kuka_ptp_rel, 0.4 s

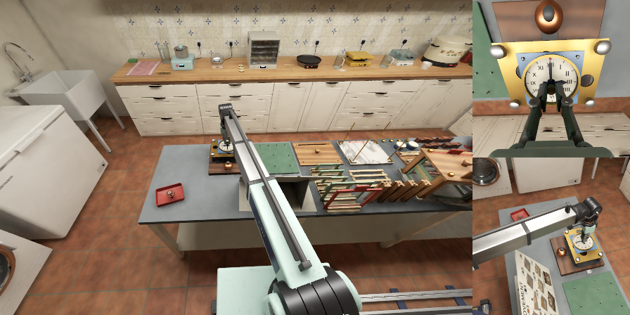R joints -13 88 189 188 0 -88 13, 865 188 142, 0 0 -100, 0 100 0, 15. Torso joints 711. Base. Head -2 48. Camera 34 167 900, 67 -3 -74, -4 -100 0

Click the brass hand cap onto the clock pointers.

PTP_REL {A1 0.00, A2 -0.53, A3 0.7, A4 0.7, A5 0.00, A6 0.47, A7 0.00}
GRIP(0.0)
